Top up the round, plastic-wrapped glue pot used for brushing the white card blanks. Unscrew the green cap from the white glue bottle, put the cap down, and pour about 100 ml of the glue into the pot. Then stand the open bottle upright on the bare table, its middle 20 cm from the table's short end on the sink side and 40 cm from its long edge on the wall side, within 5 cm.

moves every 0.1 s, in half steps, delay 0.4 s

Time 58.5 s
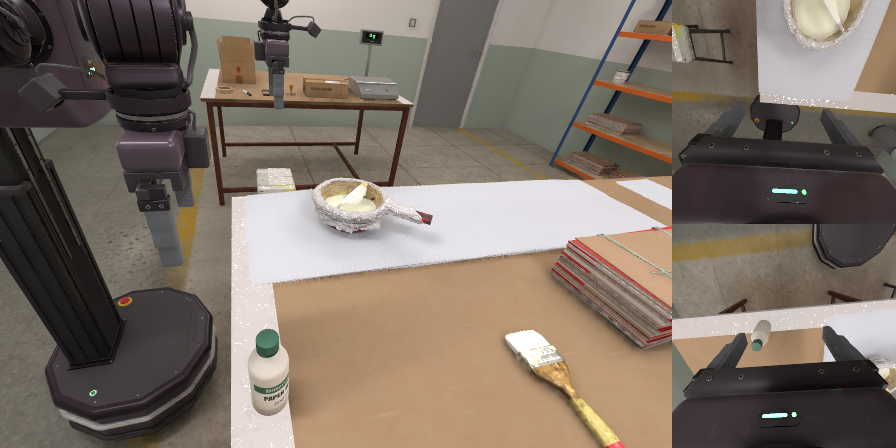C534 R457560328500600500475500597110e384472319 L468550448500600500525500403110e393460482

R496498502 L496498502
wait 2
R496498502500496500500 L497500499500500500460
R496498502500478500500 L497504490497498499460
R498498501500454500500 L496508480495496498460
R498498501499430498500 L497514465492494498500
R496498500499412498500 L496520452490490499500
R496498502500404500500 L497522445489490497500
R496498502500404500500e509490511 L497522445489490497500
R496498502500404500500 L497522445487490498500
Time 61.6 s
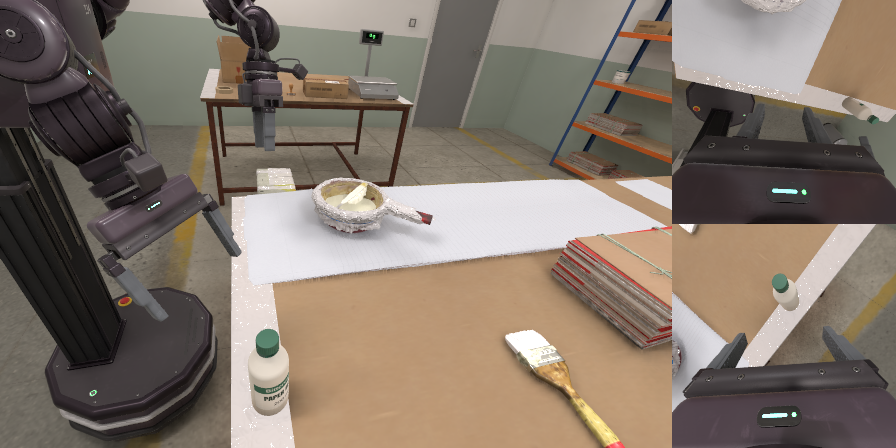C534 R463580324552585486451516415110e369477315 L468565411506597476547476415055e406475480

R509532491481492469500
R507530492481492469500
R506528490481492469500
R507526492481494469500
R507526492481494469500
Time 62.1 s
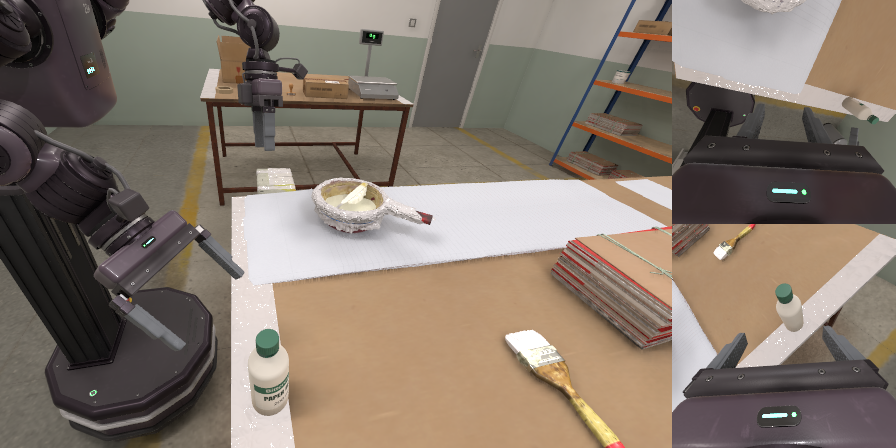C534 R467590321574564480463514408110e375485310 L468565411506597476547476415055e406474480

R507526492481494469500
R506524494480496472500
R504516498486498478500
R502510499491498484500
R500502500495498491500
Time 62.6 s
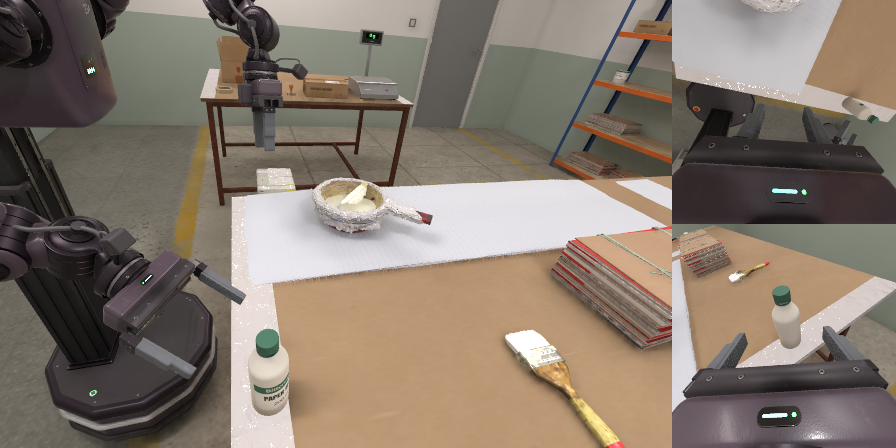C534 R469598318590537476472506404110e389508305 L468565411506597476547476415055e406474480

hold
R498498501499500498500
hold
hold
hold
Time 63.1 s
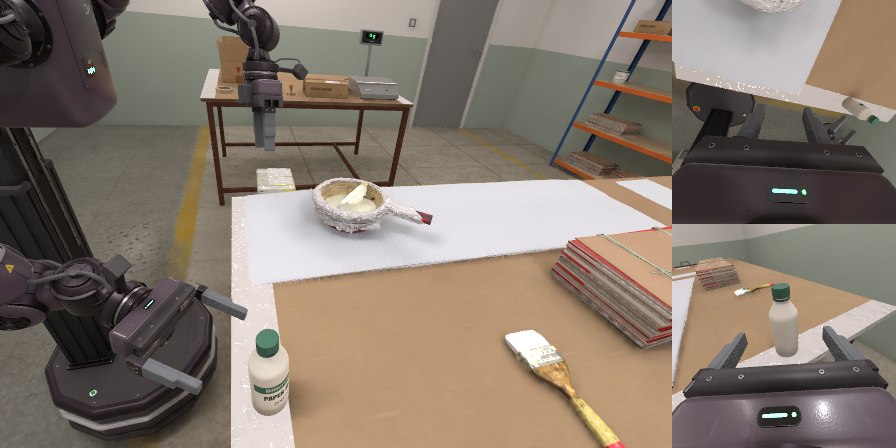C534 R470602317595521476475500403110e393521306 L468565411506597476547476415055e406474480

hold
R496496505 L495498503
R496494505
hold
L496498502
hold
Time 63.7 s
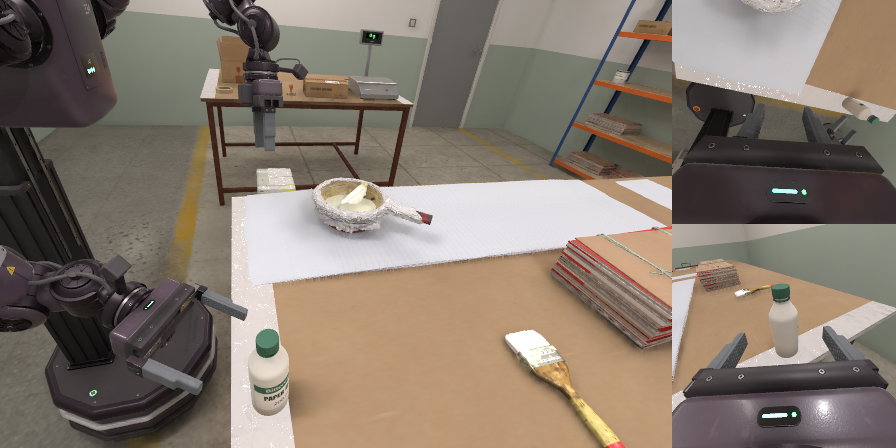C534 R470602317595521475475500403110e393521306 L468565411506597476547476415055e406474480

L496498502
R496498502
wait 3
R516502496
R536508491
R554514486
R568518483
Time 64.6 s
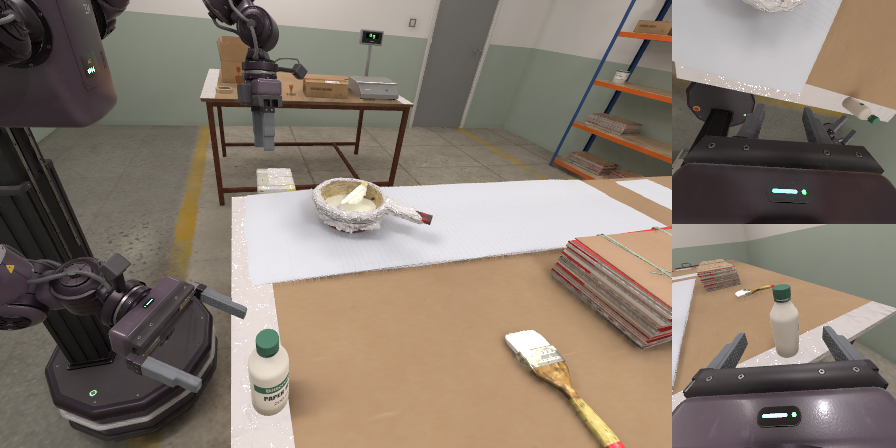C534 R469602317595521475475500403110e393521306 L467565411506597476547476415055e406474480

R568518483
R559514486
R541508491
R523502496
R508500498
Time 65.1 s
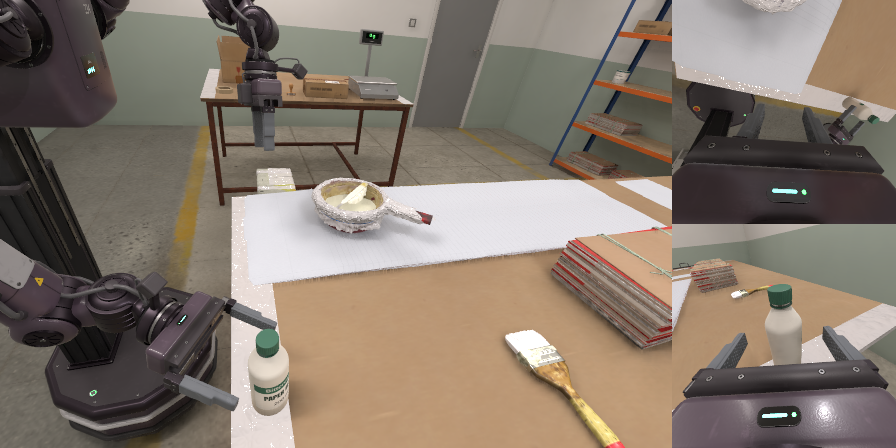C534 R486607313595520475475500403110e395525307 L467565411506597476547476415055e406474480

hold
hold
R496498502500500500493
hold
R498498501500500500493
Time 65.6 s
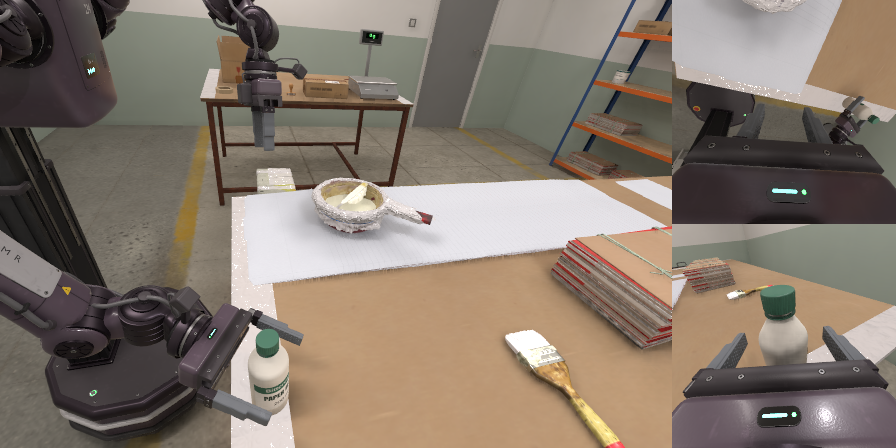C534 R492608311595521475475500403110e397528308 L467565411506597476547476415055e406474480

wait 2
R496496502500500500493
hold
R498496501500500500493
hold
R498498501499500498493
R496498502
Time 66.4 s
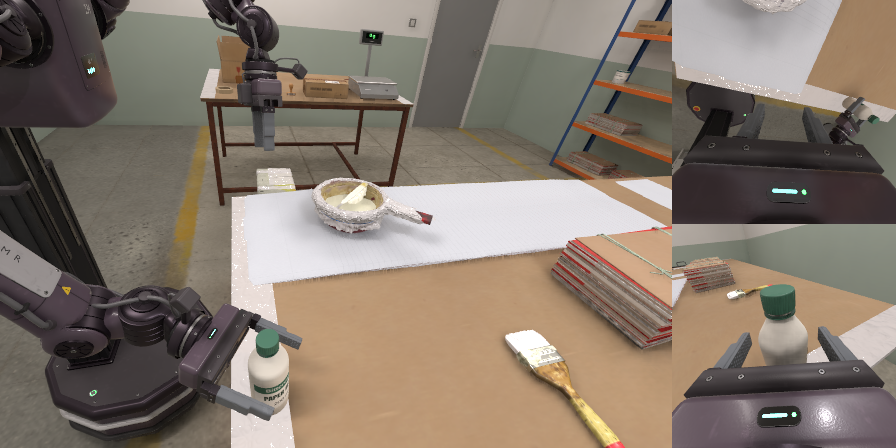C534 R492608311595521475475500403096e396527308 L467565411506597476547476415055e406474480

R496498502500500500493
hold
R498496501500500500493
hold
R496498502500500500493
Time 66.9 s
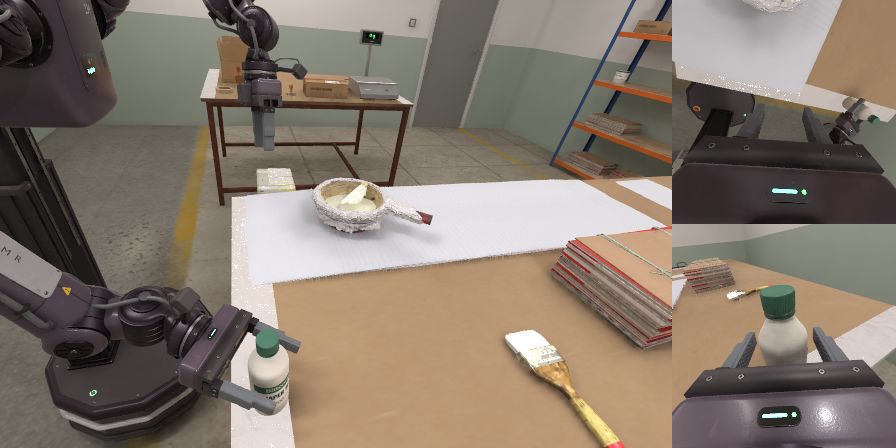C534 R492608311595520475475500403076e397528308 L467565411506597476547476415055e406474480

hold
R498498501500500500493
hold
R498498501499500498493
hold
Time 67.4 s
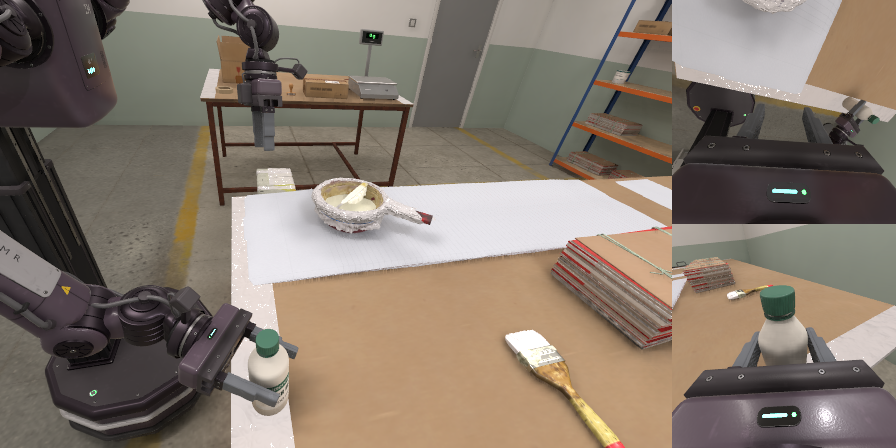C534 R492608311595521475475500403061e396527308 L467565411506597476547476415055e406474480

R498498501500500500493
hold
hold
hold
hold
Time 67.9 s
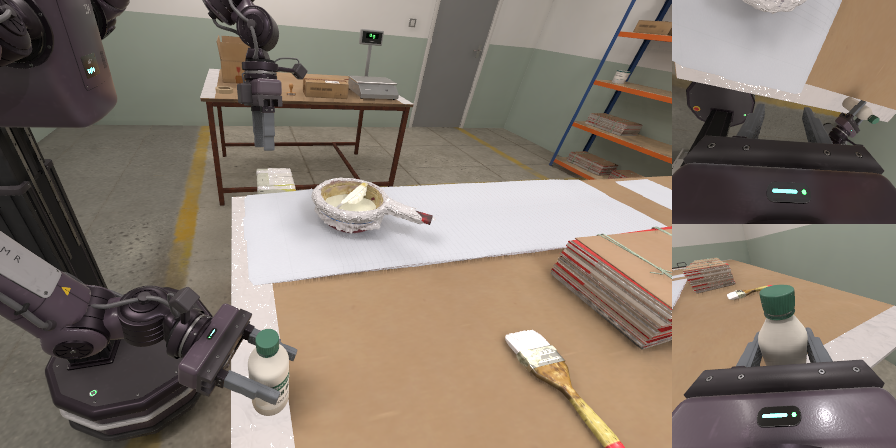C534 R492608311595521475475500403055e397528308 L467565411506597476547476415055e406474480

R497488504
R498480508498498501500
R495470523497494499500
R488470545497488499500
R483478573494482501500
R480488596491476500500
R479494607491474500500
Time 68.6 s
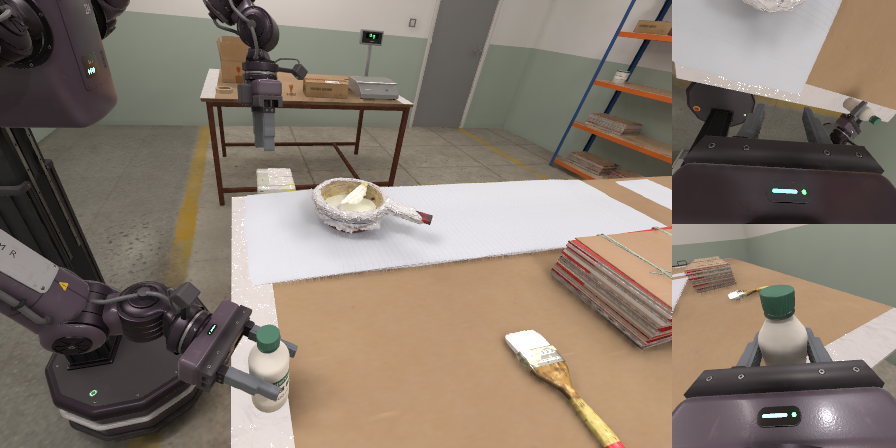C534 R492605314595521477477499403055e396525307 L467565411506597476547476415055e406474480

R478498608492472502500
R478498608492472502500
R476498609492472502500
R476496609492472502500
R476496609491472500500
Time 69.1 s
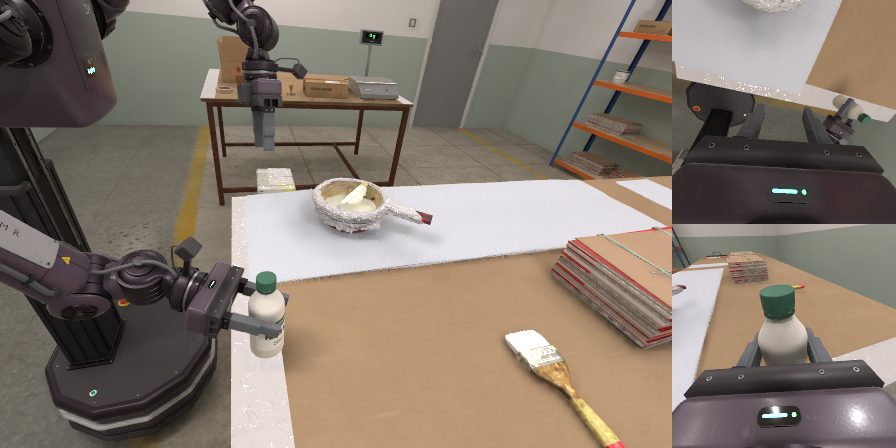C534 R487603339598522497499492400055e396525307 L467565411506597476547476415055e406474480

R476498609491472500500
R475498608492472502500
R475496608492472502500 L496508497498500501500
R473496609492472502500e520518512 L493520492
R474498606492472502500 L491536489
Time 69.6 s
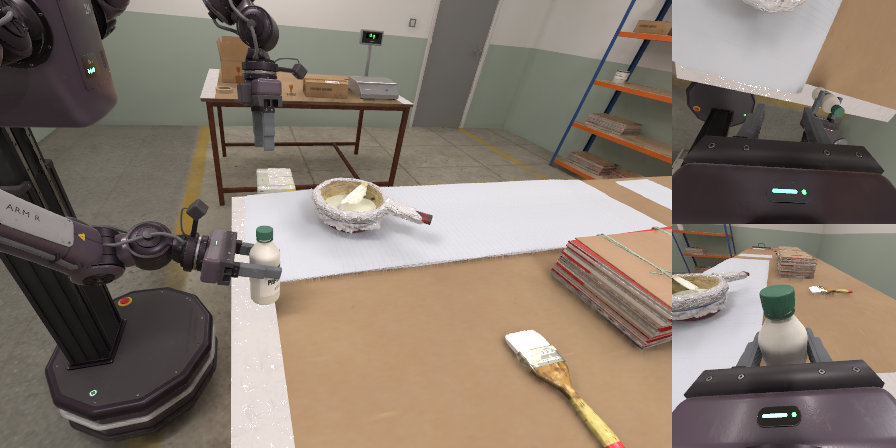C534 R481603369595524521525484405055e397531308 L467565411506597476547476415055e406474480

R477498595492474502500 L491546487498500501500
R480500571494482501500 L491540487
R487496546496488500500 L492526490500500500500
R492496523 L495510496
R495498507500498500500
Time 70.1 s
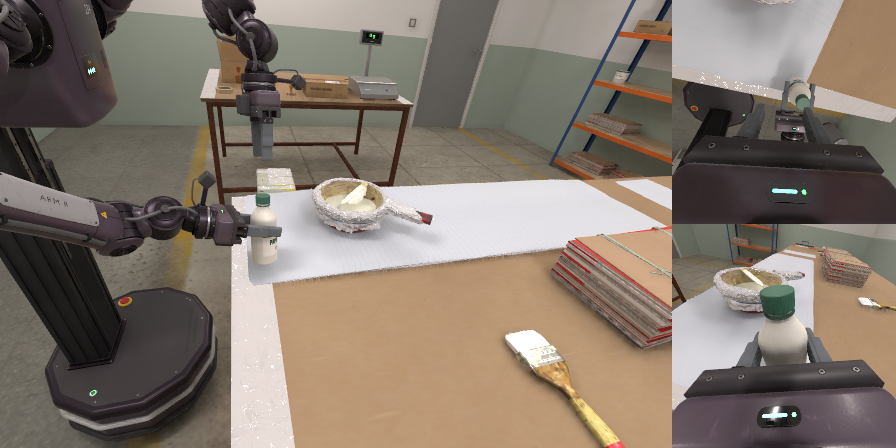C534 R475603398586529542549477416055e402536311 L466573408505597475547475415055e408478479

L496498502
hold
hold
hold
hold
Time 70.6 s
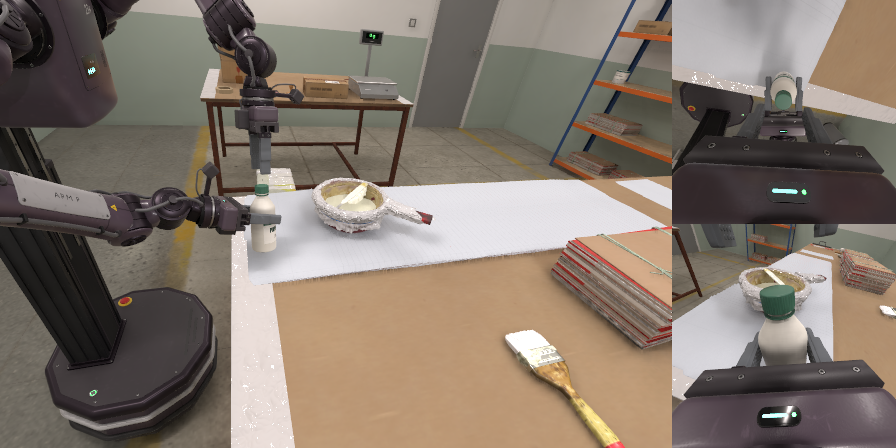C534 R473603404583530547554476419055e403538313 L466577407505597475547476415055e409480477

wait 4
L497510499501508497500e508516498
L498522496500516496500e514528497
L496534493500516496500e517534493
R498496501 L498538492500512496500e516536491
L498532492501508497500e513534491
L497522495e510528490
L496510497
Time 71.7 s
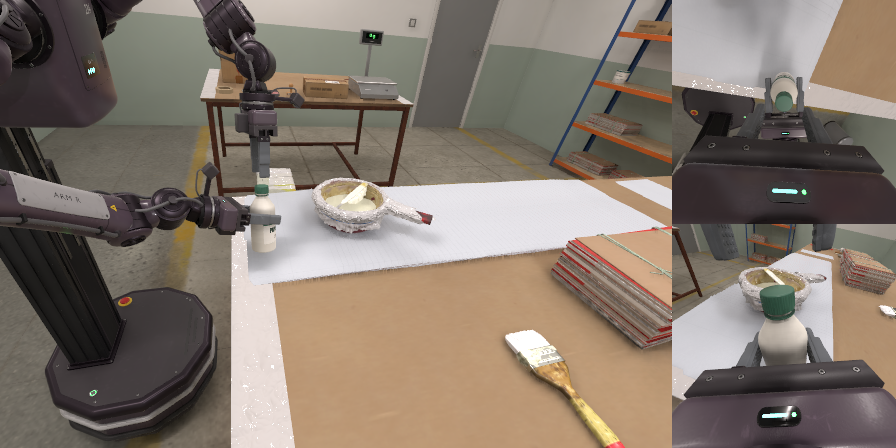C534 R473603404583530547554476419055e403538312 L466580406505597474540475412055e411485477

hold
hold
L497498504500500500493
hold
L496498502500500500493
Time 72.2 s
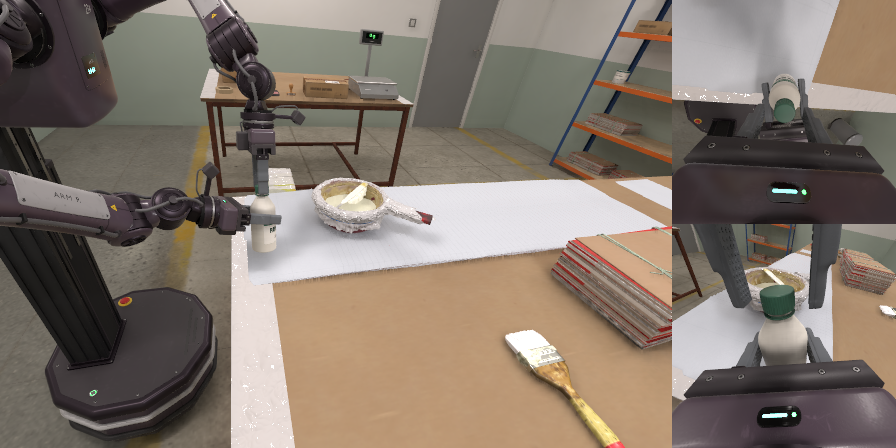C534 R473603404583530547554476419055e403538312 L466587404505597475535475410055e414490476

hold
L496498502499500498493
hold
L496498502500498500493
hold
L498498501500500500500
